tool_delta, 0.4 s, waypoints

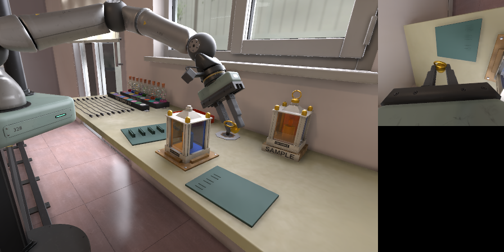R 122 162 482, 40 81 -44, -60 59 54, 23. Base. Camera 1052, 2 33 94, 100 -5 0

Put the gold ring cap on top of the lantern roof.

R494545420490533452490 B500500500
